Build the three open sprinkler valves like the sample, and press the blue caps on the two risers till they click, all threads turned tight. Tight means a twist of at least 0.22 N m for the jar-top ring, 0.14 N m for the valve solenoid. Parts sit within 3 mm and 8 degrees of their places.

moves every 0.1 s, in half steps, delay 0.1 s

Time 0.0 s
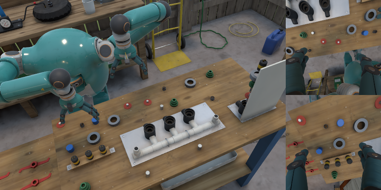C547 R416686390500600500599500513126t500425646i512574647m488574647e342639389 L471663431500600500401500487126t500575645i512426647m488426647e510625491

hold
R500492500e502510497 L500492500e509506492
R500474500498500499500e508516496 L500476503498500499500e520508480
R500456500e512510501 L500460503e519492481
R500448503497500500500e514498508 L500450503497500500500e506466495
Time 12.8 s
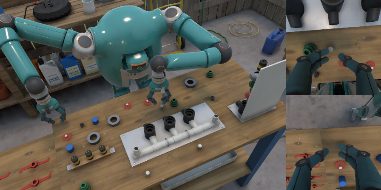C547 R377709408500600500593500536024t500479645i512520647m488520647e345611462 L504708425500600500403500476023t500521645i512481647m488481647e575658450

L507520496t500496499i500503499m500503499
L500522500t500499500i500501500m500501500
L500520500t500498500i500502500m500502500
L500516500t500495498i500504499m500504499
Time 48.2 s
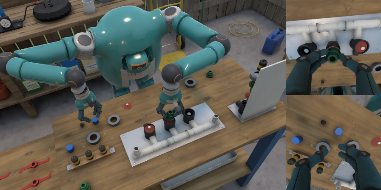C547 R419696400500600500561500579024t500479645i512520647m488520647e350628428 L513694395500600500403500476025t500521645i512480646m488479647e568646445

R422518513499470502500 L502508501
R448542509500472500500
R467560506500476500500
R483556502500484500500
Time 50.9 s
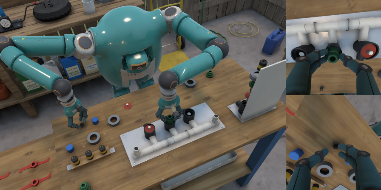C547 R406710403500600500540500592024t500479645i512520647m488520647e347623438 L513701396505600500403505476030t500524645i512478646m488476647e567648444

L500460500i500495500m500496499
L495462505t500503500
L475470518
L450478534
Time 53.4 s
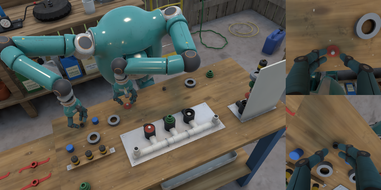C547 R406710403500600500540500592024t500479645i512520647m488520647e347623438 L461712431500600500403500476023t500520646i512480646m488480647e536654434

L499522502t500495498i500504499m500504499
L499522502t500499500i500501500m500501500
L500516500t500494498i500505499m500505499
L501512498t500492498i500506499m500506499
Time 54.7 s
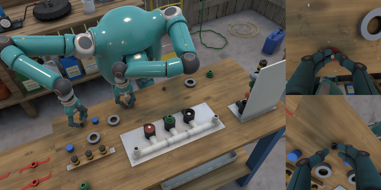C547 R406711405500600500540500592021t500481645i512518646m488519646e347622438 L461717431500600500403500476005t500512646i512490647m488489647e536657434

R502522501 L500486500t500501500i500505500m500502500
R500520500 L504466499t500499500i500502500
R500516500t500499501 L513436497t500495498i500502499m500504498
R500510500 L525416492t500490496i500503498m500506497
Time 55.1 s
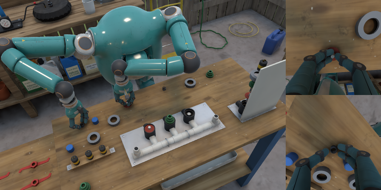C547 R406715405500600500540500592022t500480645i512519646m488519647e347624437 L462709431500600500403500476002t500511646i512493647m488490647e537653434

R500506500 L548418484t500490496i500504498m500507497
L571432475t500491496i500504498m500508497
L594456467
L610478459500500500500t500492496i500504498m500510496
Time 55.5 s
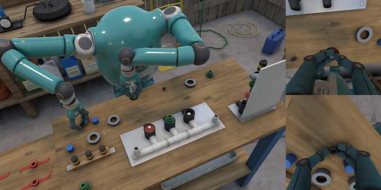C547 R406716405500600500540500592023t500479646i512519646m488519647e347624436 L476695426500600500403500476000t500508645i512494646m488490647e550645437

L619492457
L621498457t500491496
L621502457i500505498m500509496
L619502457
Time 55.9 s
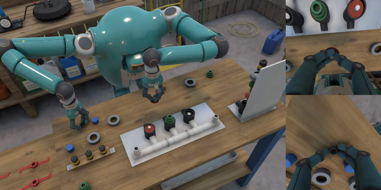C547 R406716405500600500540500592023t500479646i512519646m488519647e347624436 L503694417500600500403500476000t500508645i512495645m488490647e571646447

L617502456e567496553
L614502458498500499500e557494550
R500500500 L601506462e545498543
L582510470
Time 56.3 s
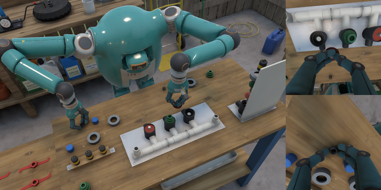C547 R406716405500600500540500592023t500479646i512519646m488519647e347624436 L527694408499600500403500476000t500508645i512497645m488490647e583646457

L557512480
L534516488
L514516493
L502514499
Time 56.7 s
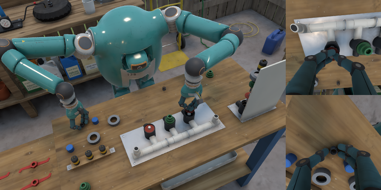C547 R406716405500600500540500592023t500479646i512519646m488519647e347624436 L536697405500600500403500476000t500508645i512497645m488490647e586647460

L498510499
L500506500
L500504500
hold
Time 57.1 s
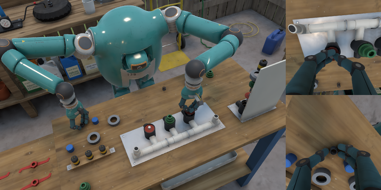C547 R406716405500600500540500592023t500479646i512519646m488519647e347624436 L536699405500600500403500476000t500508645i512497645m488490647e586648460

hold
hold
L498506499502500501500
L496514499502500499500
L496516499
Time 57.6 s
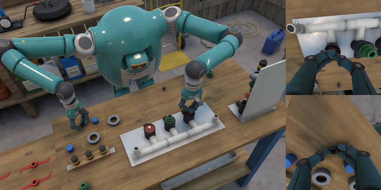C547 R406716405500600500540500592023t500479646i512519646m488519647e347624436 L536701405501600501403501476000t500508645i512497645m488490647e585648460

L498514499
L500514500
L500512500
L500508500
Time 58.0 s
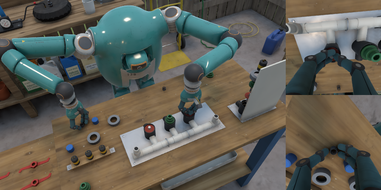C547 R406716405500600500540500592023t500479646i512519646m488519647e347624436 L536703405501600501403501476000t500508645i512497645m488490647e585650459

L500504500
L500504500
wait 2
Rt500506500i500496501m500494500 L500502500t500493497i500500499m500507498
R500502500 Lt500501499i500493501m500500499
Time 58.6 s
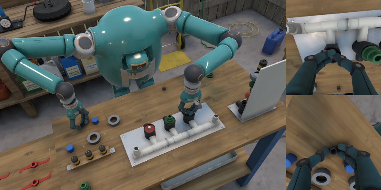C547 R406716405500600500540500592022t500480646i512519646m488519647e347624436 L536704405501600501403501476000t500508645i512497645m488490646e585650459

Ri500495500m500494499 Lt500510500i500486502m500492500
R500498500t500506500i500494500m500494500 L500498500t500513500i500484502m500490500
R500482500t500501500i500494500m500498500 L500484500t500513501i500484502m500489500
R502462499i500494500 L500468500t500511501i500490501
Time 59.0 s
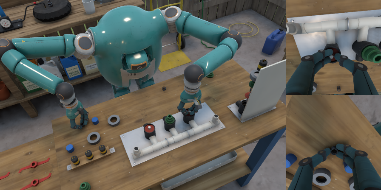C547 R406716405500600500540500592012t500485646i512514647m488513647e347624437 L536703405501600501403501476013t500515644i512485646m488484646e585650459

R513432497t500505498i500498499m500496498 L508452508t500508501i500496500m500497500
R528410495t500509496i500497497m500494497 L519444522t500501500
R553410489t500512495i500495497m500492497 L542450544i500501500m500501500
R577428483t500512495i500493497m500492497 L564464564t500497500
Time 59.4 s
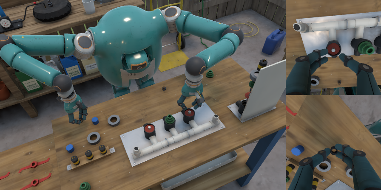C547 R410700404500600500540501592010t500486646i512513647m488513647e347622437 L538693408501600501403501476027t500523645i512479646m488479646e589644464

R603456477e550558387 L579480579
R623478474t500510496e580560368 L584490588
R632490470500500500500m500491496e602562370 L588498591
R631498472e618550388 L588500591500500500500
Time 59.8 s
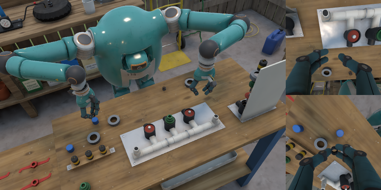C547 R433691399500600500540500592009t500487645i512513647m488513647e363635410 L556689426500600501403501476024t500521645i512479646m488480646e602640488

R633502473 L586502591
R633500473 L586498591
R633502473 L586500591
R629502474 L586500591
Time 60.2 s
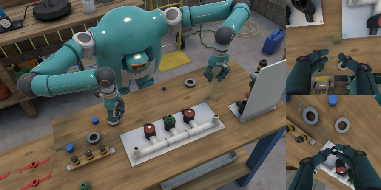C547 R462691392499600500540500592009t500487645i512513646m488512647e392642393 L575689446500600501403500476024t500521645i512480646m488480646e605632517

R613504478 L586500591
R596508482499500498500 L586500591498502499500
R566512486 L586500589e447446598
R537516491 L586498589
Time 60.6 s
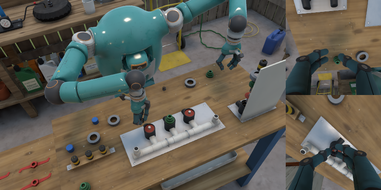C547 R485693388499600500540500592009t500487645i512513646m488512647e413645390 L594689466500600500403500476024t500521645i512480646m488480646e595619542

R516518496 L587498587
R504516499 L585502586
R500510500 L575506577
R500506500 L560508563
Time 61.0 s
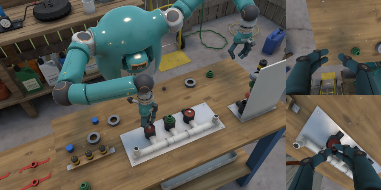C547 R489696387500600500540500592009t500487645i512513646m488512647e415647390 L612689486499600500403499476024t500521645i512480646m488480646e586612554

L543512542
L525514523
L510508509
L503502503
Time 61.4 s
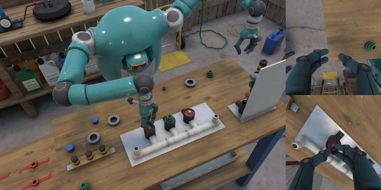C547 R489696387500600500540500592009t500487645i512513646m488512647e415647390 L620692494499600500403499477024t500521645i512480646m488480646e584612556

hold
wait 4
L498500499
hold
hold
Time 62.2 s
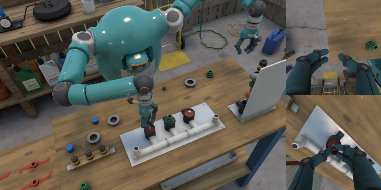C547 R489696387500600500540500592009t500487645i512513646m488512647e415647390 L620692494500600501403500477024t500521645i512480646m488480646e584612556

hold
R498510499
R497520497
R497522497
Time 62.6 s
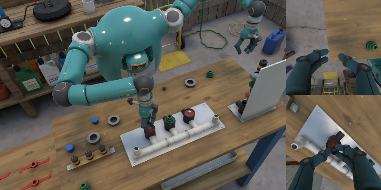C547 R488699387500600500540500592009t500487645i512513646m488512647e414648390 L620692494500600501403500477024t500521645i512480646m488480646e584612556

R500520500
R500518500
R500514500
R500510500
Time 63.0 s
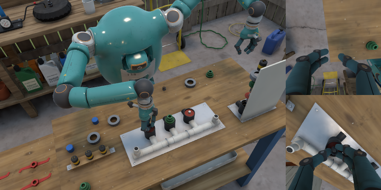C547 R488702386500600500540500592009t500487645i512513646m488512647e414650390 L620692494500600501403500477024t500521645i512480646m488480646e584612556

R500508500
hold
hold
hold
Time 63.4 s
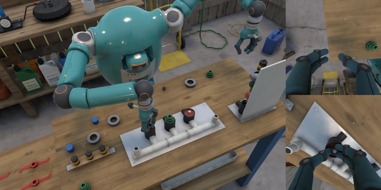C547 R488703386500600500540500592009t500487645i512513646m488512646e414650390 L620692494500600501403500477024t500521645i512480646m488480646e584612556

hold
R500500500t500507498i500494498m500494498
Rt500502499i500498499m500498499
Rt500499500i500501500m500501500
R500496500t500498500i500502500m500502500
R500484500t500497500i500504500m500503500e500484500
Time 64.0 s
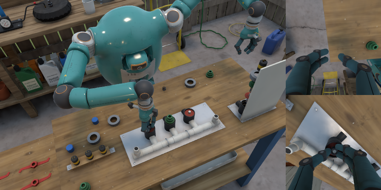C547 R488703386500600500540500592012t500485646i512514647m488514647e414650390 L620692494500600501403500477024t500521645i512480646m488480646e584612556

R499472502t500496500i500505500m500504500
R504466509t500495500i500506500m500506500
R508472525500496500500i500504500m500504500
R519478555500490500500
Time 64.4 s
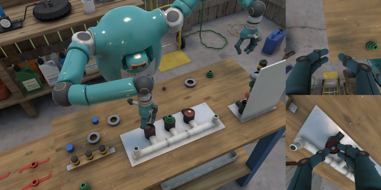C547 R489697389500600500539500592022t500480646i512519647m488519647e415646390 L620692494500600501403500477024t500521645i512480646m488480646e584612556

R530486584500486500500
R538492607500482500500
R541496618500478500500
R542498623502476501500
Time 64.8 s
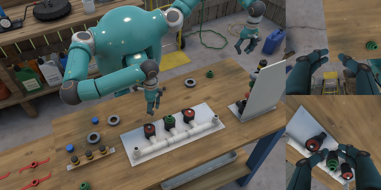C547 R497694411500600499526501596023t500479646i512520646m488520647e426646390 L620692494500600501403500477024t500521645i512480646m488480646e584612556

R542500623502476501500e583494516
R542502623502476501500
R541504620500478500500
R538516615500478500500
